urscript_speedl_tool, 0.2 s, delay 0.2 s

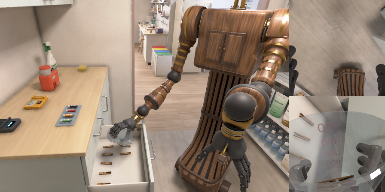R -146 724 857, -64 41 -65, -36 -91 -22, 77, tips 0 -52 145, 23 40 147, 0 42 146, -23 44 147. L 254 473 413, 0 100 -1, -77 0 64, 126, tips 0 76 145, 23 -74 147, 0 -74 147, -23 -74 147. Camera 922, 1 46 89, 100 -2 0

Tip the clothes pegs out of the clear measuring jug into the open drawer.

speedl(in_tool([0.021, -0.016, 0.051, -0.09, -0.02, -1.23]), a=5) # right
rq_move(131) # right
set_thumb([0.000, 0.000, 0.000]) # right
set_index([0.000, 0.000, 0.000]) # right
set_middle([0.000, 0.000, 0.000]) # right
set_ring([0.000, 0.000, 0.000]) # right
speedl(in_tool([0.000, 0.000, 0.000, 0.00, 0.00, 0.00]), a=5) # left
rq_move(0) # left
set_thumb([0.000, 0.000, 0.000]) # left
set_index([0.000, 0.000, 0.000]) # left
set_middle([0.000, 0.000, 0.000]) # left
set_ring([0.000, 0.000, 0.000]) # left
